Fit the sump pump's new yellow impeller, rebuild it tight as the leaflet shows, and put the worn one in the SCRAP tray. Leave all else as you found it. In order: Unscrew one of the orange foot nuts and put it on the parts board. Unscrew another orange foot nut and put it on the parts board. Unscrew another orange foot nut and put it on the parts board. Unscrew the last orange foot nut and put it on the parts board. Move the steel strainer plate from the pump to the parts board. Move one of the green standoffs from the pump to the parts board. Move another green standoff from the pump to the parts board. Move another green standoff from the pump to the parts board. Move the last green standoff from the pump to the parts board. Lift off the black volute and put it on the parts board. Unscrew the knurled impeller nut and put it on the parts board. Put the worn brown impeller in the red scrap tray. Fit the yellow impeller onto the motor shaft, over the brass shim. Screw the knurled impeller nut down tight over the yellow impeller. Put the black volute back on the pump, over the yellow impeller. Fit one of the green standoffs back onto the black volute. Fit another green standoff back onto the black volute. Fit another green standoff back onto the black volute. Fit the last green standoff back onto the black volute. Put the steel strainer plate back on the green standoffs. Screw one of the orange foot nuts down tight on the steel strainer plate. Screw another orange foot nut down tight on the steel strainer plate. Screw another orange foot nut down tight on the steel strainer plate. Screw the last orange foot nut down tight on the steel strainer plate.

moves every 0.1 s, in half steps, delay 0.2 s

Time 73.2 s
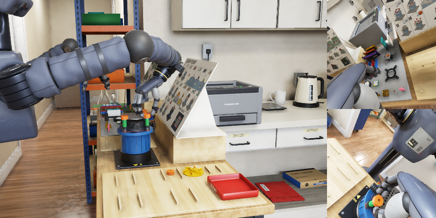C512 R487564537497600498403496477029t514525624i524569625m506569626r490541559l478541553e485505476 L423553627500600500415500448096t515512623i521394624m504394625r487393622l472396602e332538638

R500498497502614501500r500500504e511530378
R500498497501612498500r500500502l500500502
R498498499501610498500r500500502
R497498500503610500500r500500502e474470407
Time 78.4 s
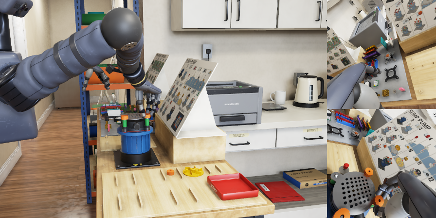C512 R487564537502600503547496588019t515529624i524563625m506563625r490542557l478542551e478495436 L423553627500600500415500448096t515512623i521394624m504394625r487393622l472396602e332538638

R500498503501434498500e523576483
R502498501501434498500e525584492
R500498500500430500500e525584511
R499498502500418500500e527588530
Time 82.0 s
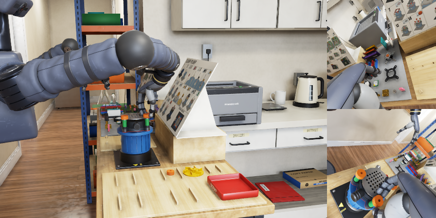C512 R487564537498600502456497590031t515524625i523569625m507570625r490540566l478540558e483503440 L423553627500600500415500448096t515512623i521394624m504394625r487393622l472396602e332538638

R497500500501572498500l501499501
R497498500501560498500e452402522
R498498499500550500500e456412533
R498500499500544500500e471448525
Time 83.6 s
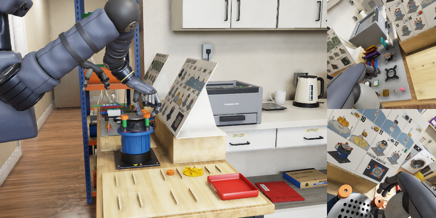C512 R487564537504600499593496464031t515524625i523569625m507570625r490540566l479539559e475482473 L423553627500600500415500448096t515512623i521394624m504394625r487393622l472396602e332538638

R500500500499614502500e489522578
R500502500499612502500
R500502500499612502500e494524550
R499500502499582502500
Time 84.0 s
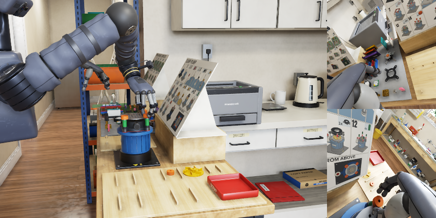C512 R487564537502600497543496410031t515524625i523569625m507570625r490540566l479539559e473486489 L423553627500600500415500448096t515512623i521394624m504394625r487393622l472396602e332538638

R500498500500536500500
hold
hold
R500500500t500501500m500499500
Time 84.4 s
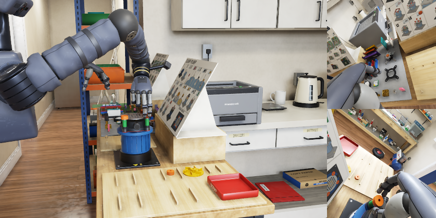C512 R487564537501600496507496400031t515524625i523569625m507570625r490540566l479539559e472489493 L423553627500600500415500448096t515512623i521394624m504394625r487393622l472396602e332538638

R499502502t500506500i500495500m500495500
R499502502502498501500m500495500
R500502500502496501500t500505500i500495500m500494500
R501500498500492500500t500505500i500499500m500494500
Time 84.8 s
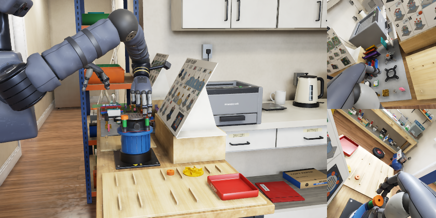C512 R487564538500600496508496400023t515528625i523566625m507566626r490540566l479539559e473489493 L423553627500600500415500448096t515512623i521394624m504394625r487393622l472396602e332538638

R500500500500474500500t500502499i500499499m500499499
R500500500500452500500t501507498i500497499m500498498r500500499l500500499e493482489
R500500500500424500500t501509497i500495499m499497498r500500497l500500497
R500500500501400498500l501500497
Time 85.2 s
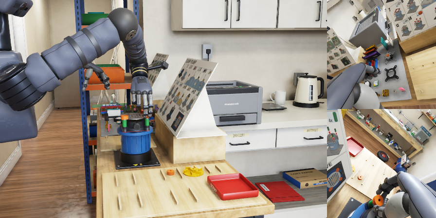C512 R487564538501600496528496404020t515529624i524565625m507564625r490540566l479539559e472487492 L423553627500600500415500448096t515512623i521394624m504394625r487393622l472396602e332538638

R501498498501390498500i499496499m500496499r500500497e501468440
R501498498500388500500t500509498i499495499m500495499r500500497l501501498
R500498500500388500500t500511497m500495498l500500498
R500498500501388498500t500512497r500500497l500500498e516498398
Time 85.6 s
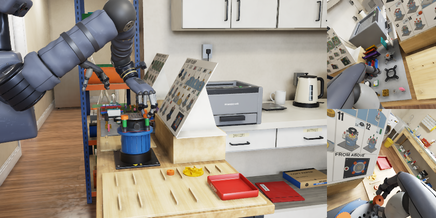C512 R487564537503600498589496454019t515530624i524564625m506563625r490540562l479540556e472481479 L423553627500600500415500448096t515512623i521394624m504394625r487393622l472396602e332538638

R500500500501388498500l500500498
R500498500500390500500r500501497l500501498e531546374
R500498500500396500500l500501498
R502500501502400501500
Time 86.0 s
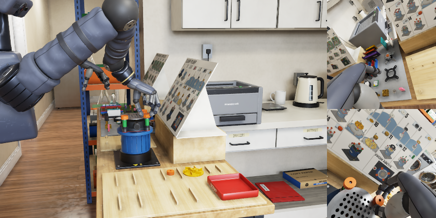C512 R487564537503600501593497536018t515530624i524564625m506564625r490540559l479540553e477485455 L423553627500600500415500448096t515512623i521394624m504394625r487393622l472396602e333538638

R502498501503412500500i499495498r500501498l500501499
R502498501501426498500e498528446
R500500503500434500500
R500498503502436501500r499501499e509540471
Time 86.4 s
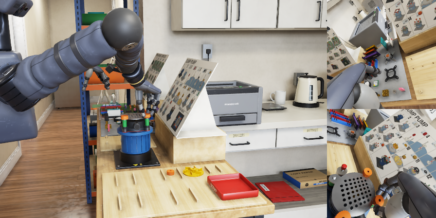C512 R487564537502600503551496586018t515530624i524563625m506563625r490542557l478541551e478495437 L423553627500600500415500448096t515512623i521394624m504394625r487393622l472396602e332538638

R500498503503434500500e521572478
R500498503501434498500e524582487
R500498503500432500500e524582502
R500498503499424502500e526586522
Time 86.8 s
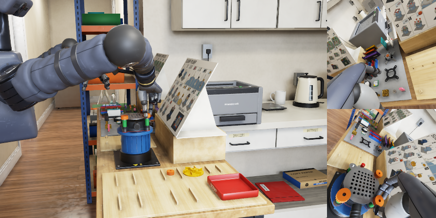C512 R487564537501600504504496600018t515530624i524563625m506563625r490542556l478542551e482507432 L423553627500600500415500448096t515512623i521394624m504394625r487393622l472396602e332538638

R499500502499412502500e526580543
R499500502500402500500
R499498502500394500500
R497498503499388502500t498512497r500501500 L500500500
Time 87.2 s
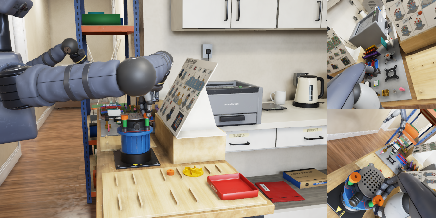C512 R487564537498600504436496576018t516530624i524564625m506563625r490542556l478542551e487523441 L423553627500600500415500448096t515512623i521394624m504394625r487393622l472396602e333538638

R497500503499386502500e511500617
R496500502499384502500e501486616
R496498502497384500500
R495498503496386499500e483468606
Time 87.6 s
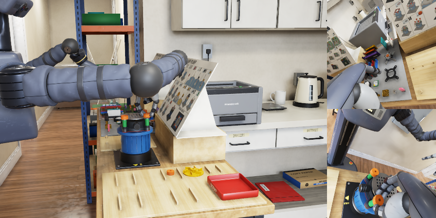C512 R487564537496600502401496512018t515531624i524564625m506563625r490543556l478542551e490524464 L423553627500600500415500448096t515512623i521394624m504394625r487393622l472396602e333538638

R495500503497392497500e475430591 L499500502
R496498502498394499500e464404580
R494498500498390499500e456402570
R497498500496402499500e462430551
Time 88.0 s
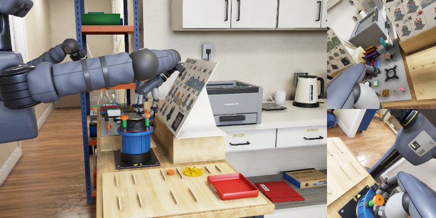C512 R487564538497600500423497436018t515531624i524564625m506563625r490543556l478542551e485511483 L423553627500600500415500448096t515512623i521394624m504394625r487393622l472396602e333538638

R497498500496442499500
hold
hold
hold
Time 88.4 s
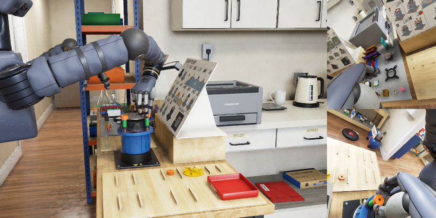C512 R487564538498600498460497408018t515531624i524564625m506564625r490543556l478542551e481502489 L423553627500600500415500448096t515512623i521394624m504394625r487393622l472396602e332538638

hold
R498498499498502499500t498510497
R498498499500508500500t499504499i499498500m500498500
R498498499500524500500t500499500i500501500m500501500
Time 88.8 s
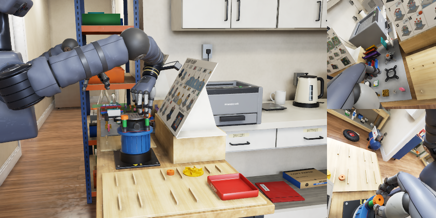C512 R487564538498600497460496409018t515531624i524564625m506564625r490543556l478542551e481502489 L423553627500600500415500448096t515512623i521394624m504394625r487393622l472396602e332538638

R498498499500546500500t500499500i500502500m500502500e505504491
R498500499500576500500t501498500i500503500m500503500
R498500499500600500500t501497500i500504500m500504500e518506455
R503500497500612503500t501497500
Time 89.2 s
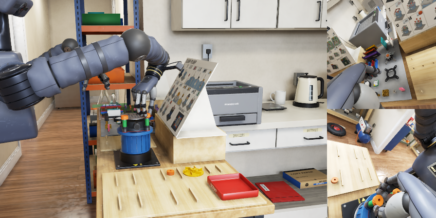C512 R487564538498600498430497428023t514528625i524566625m506566625r490543556l478542551e482504486 L423553627500600500415500448096t515512623i521394624m504394625r487393622l472396602e333538638

R503500497502614501500i500501500e528520408
R500500497500612500500t500498500r500500503l500499503e528538387
R500500497500612500500r500498506e520542378
R500500497502614501500r500499503l501497504
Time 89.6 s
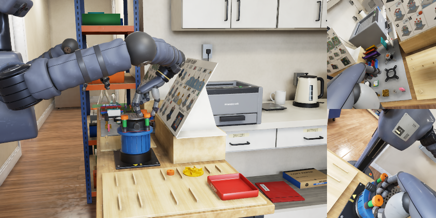C512 R487564538497600500401497515029t515525625i524569625m506569625r490543558l478541553e487508468 L423553627500600500415500448096t515512623i521394624m504394625r487393622l472396602e332538638

R500498497502614501500r500498505l501499504
R498496499503612500500i500501500m501501500r500499505l501499504
R498498499501608498500r500498503e472464413
R497498500503594500500r500500502l500500502
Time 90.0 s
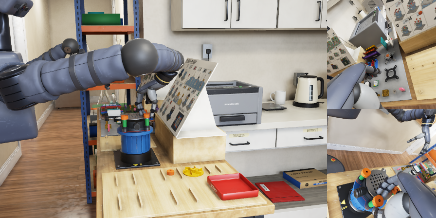C512 R487564537497600502439497579030t515524625i524569625m506569625r490541564l479539557e486509444 L423553627500600500415500448096t515512623i521394624m504394625r487393622l472396602e333538638

R497498500503578500500e470446464
R498500499501570498500
R499500502501564498500
R499498502500556500500e463416521
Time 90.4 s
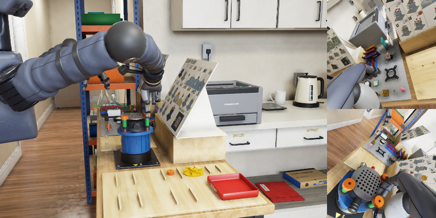C512 R487564537500600504497496600031t515524625i524570625m507570625r490540566l479539559e479497435 L423553627500600500415500448096t515512623i521394624m504394625r487393622l472396602e333538638

R498498499500550500500
R498500499500550500500e474446528
R497502500499554502500e496488517
R500500500499564502500e517518514
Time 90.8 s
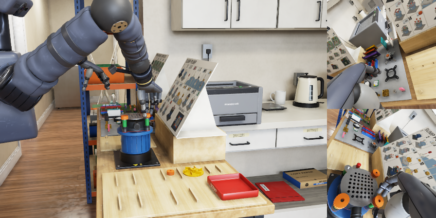C512 R486564537501600504541496591031t515524625i524570625m507570625r490540566l479539559e472482441 L423553627500600500415500448096t515512623i521394624m504394625r487393622l472396602e333538638

R503500500500572500500e529534522
R503498503501580498500e528528542
R500500503500594500500
R497500503500608500500
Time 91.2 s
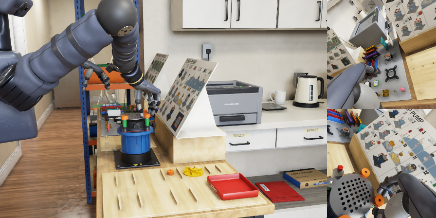C512 R487564537503600503579496561031t515524625i524570625m507570625r490540566l479539559e477487446 L423553627500600500415500448096t515512623i521394624m504394625r487393622l472396602e333538638

R497500503500614500500e483468625
R499500502497614500500
R500500500497614500500e479494611
R500502500499614502500
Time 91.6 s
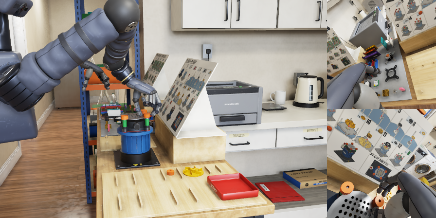C512 R487564538504600500598496483031t515524625i524570625m507570625r490540566l479539559e475482470 L423553627500600500415500448096t515512623i521394624m504394625r487393622l472396602e333538638

R500500500499614502500e488518582
R497502500497612503500
R497502500500612503500e493524554
R500500500500598503500
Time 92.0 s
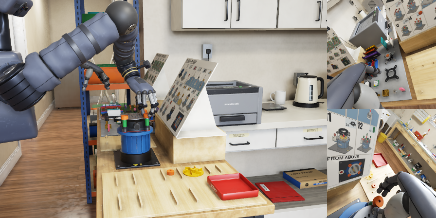C512 R487564537502600497551496414031t515524625i524570625m507570625r490540566l479539559e473486488 L423553627500600500415500448096t515512623i521394624m504394625r487393622l472396602e333538638

R502498501500556500500
hold
hold
R498500499
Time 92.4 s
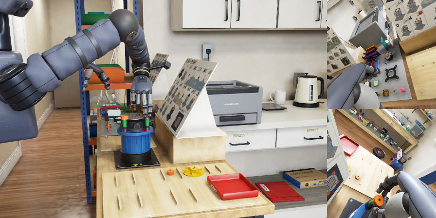C512 R487564538501600496507496400031t515524625i524570625m507570625r490540566l479539559e473489493 L423553627500600500415500448096t515512623i521394624m504394625r487393622l472396602e332538638

Rt500506500i500495500m500495500
hold
R501500498499498502500t500506500i500495500m500495500
R498500499499496502500t500505500i500495500m500495500e496494502
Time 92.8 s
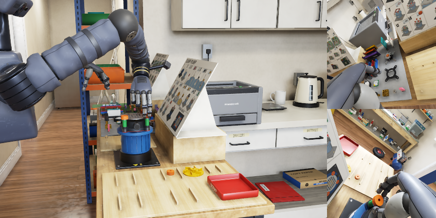C512 R487564538500600496508496400023t515528625i524566625m507566625r490540566l479539559e473489493 L423553627500600500415500448096t515512623i521394624m504394625r487393622l472396602e332538638

R498500499500488500500t500500499i500495500m500495500
R498500499500470500500t500504499i500499500m499499500
R500502500500448500500t500510497i499498498m499498498r500500499l500500499
R500500500501418498500t500515496i499496498m500496497r500500497l501500497
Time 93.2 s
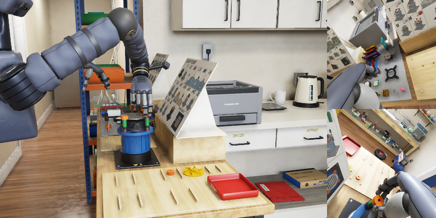C512 R487564537500600496519496402020t516528625i524564626m507563626r490540566l479539559e472487492 L423553627500600500415500448096t515512623i521394624m504394625r487393622l472396602e332538638

R500500500503396500500i499494498m500495498e497468451
R500498497500390500500r500500497l501501497
R500498497500388500500m500494498r500500497
R501500498500388500500l500500498e515488408
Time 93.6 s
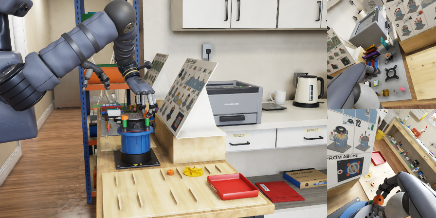C512 R487564537503600498579496439018t515530624i524564625m506563625r490540563l479539556e472482483 L423553627500600500415500448096t515512623i521394624m504394625r487393622l472396602e332538638

R501498498501388498500r500500497l500500498
R500498500503388500500
R500500500502390501500r500501497l500501498e531552374
R500500500500396500500
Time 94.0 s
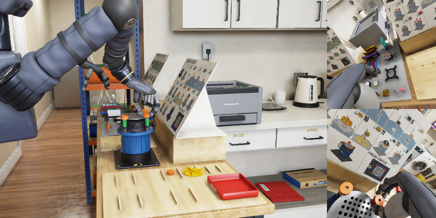C512 R487564537503600501598497520018t515530624i524564625m506564625r490540559l479540554e476483460 L423553627500600500415500448096t515512623i521394624m504394625r487393622l472396602e332538638

R500498500501402498500
R499498502501416498500r500501498l500501499
R499500502503428500500
R499500502502434501500
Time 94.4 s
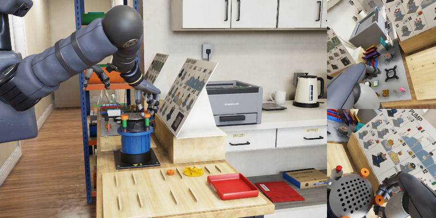C512 R487564537502600503554496584018t514530624i524564625m506564625r490542557l478541552e479494439 L423553627500600500415500448096t515512623i521394624m504394625r487393622l472396602e332538638

R500498503500436500500r499501499e509544477
R500498503501434498500e520570483
R499498502501432498500e523582491
R499500502500430500500e525582508
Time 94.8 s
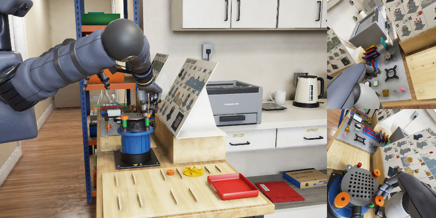C512 R487564537500600504514496599018t514530624i524563625m506563625r490542556l478542551e481504433 L423553627500600500415500448096t515512623i521394624m504394625r487393622l472396602e333538638

R499500502500420500500e526588528
R499500502500408500500e527574555
R499500502499398502500
R499500502499390502500
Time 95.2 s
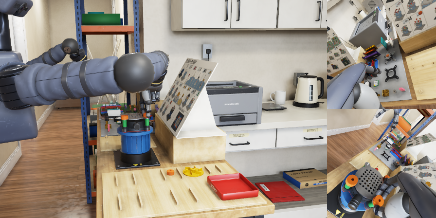C512 R487564537498600504455496589018t515530624i524563625m506563625r489543556l478542551e486522438 L423553627500600500415500448096t515512623i521394624m504394625r487393622l472396602e333538638

R497500503500386500500e514510607
R496500502498386499500e506492613
R496498502498386499500
R496498502498384499500e491486613
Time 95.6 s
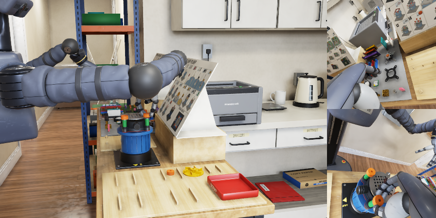C512 R487564537496600502402496517018t515530624i524563625m506563625r489543556l478542551e490524460 L423553627500600500415500448096t515512623i521394624m504394625r487393622l472396602e333538638

R496500502497388497500e481454599
R496498502497392497500e470416585
R497498500497392497500e459398576
R497498500497390497500e454406566
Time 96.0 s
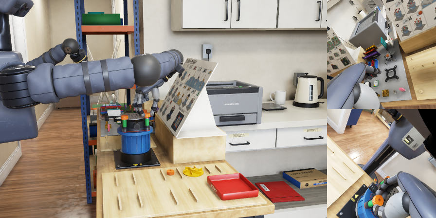C512 R487564538496600500415496447018t516530625i524563625m506563625r489543556l478542551e487515480 L423553627500600500415500448096t515512623i521394624m504394625r487393622l472396602e333538638

R498498499497412497500e465438541
R498498499497456497500
hold
R500498497
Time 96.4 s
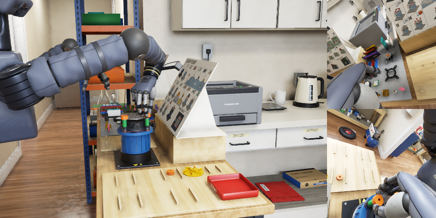C512 R487564538497600498460497408018t517530624i524564625m506563625r489543556l478542551e480502489 L423553627500600500415500448096t515512623i521394624m504394625r487393622l472396602e333538638

Rt498513496
Rt499507498i499497499m500498499
R498498499498504499500t501500500i500501500m500499500
R498498499498516499500t500499500i500502500m500501500
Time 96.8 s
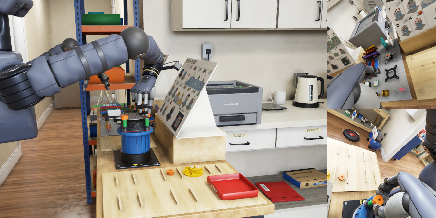C512 R487564538498600497460496408019t516529624i524564625m506563625r489543556l478542551e480502490 L423553627500600500415500448096t515512623i521394624m504394625r487393622l472396602e333538638

R500500497500534500500t500498500i500503500m500503500
R501500498500562500500t500497500i500504500m500504500e510508482
R501500498500590500500t500497500m500504500
R501500498500608500500i500501500e519504443
